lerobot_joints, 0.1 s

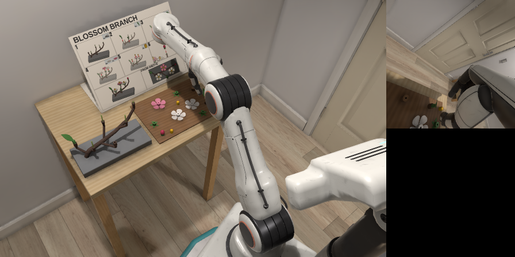R joints 28 42 63 -83 130 47, 504 -377 89, -33 20 -92, -62 -78 5, 26, tips 21 34 177, 22 99 178, 9 62 105, -14 57 94, -30 56 85. Torso joints 346. Base. Camera 44 412 997, 34 -52 -79, -80 -59 4
{"j1.pos": 27.5, "j2.pos": 41.5, "j3.pos": 62.7, "j4.pos": -83.1, "j5.pos": 130.0, "j6.pos": 47.0, "grip.pos": 19, "thumb_x.pos": 21.1, "thumb_y.pos": 33.6, "thumb_z.pos": 176.6, "index_x.pos": 21.6, "index_y.pos": 99.5, "index_z.pos": 178.3, "middle_x.pos": 8.6, "middle_y.pos": 62.0, "middle_z.pos": 105.2, "ring_x.pos": -13.9, "ring_y.pos": 57.1, "ring_z.pos": 93.9, "little_x.pos": -30.1, "little_y.pos": 55.7, "little_z.pos": 84.6, "t1.pos": 345.8, "forward.pos": 0.0, "left.pos": 0.0, "turn_left.pos": 0.0}

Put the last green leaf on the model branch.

{"j1.pos": 27.6, "j2.pos": 42.1, "j3.pos": 62.7, "j4.pos": -82.4, "j5.pos": 129.2, "j6.pos": 47.8, "grip.pos": 19, "thumb_x.pos": 21.2, "thumb_y.pos": 33.6, "thumb_z.pos": 176.6, "index_x.pos": 21.4, "index_y.pos": 98.8, "index_z.pos": 178.2, "middle_x.pos": 8.5, "middle_y.pos": 62.3, "middle_z.pos": 105.8, "ring_x.pos": -14.0, "ring_y.pos": 57.1, "ring_z.pos": 94.0, "little_x.pos": -29.6, "little_y.pos": 56.1, "little_z.pos": 84.3, "t1.pos": 345.7, "forward.pos": 0.0, "left.pos": -0.1, "turn_left.pos": 0.0}
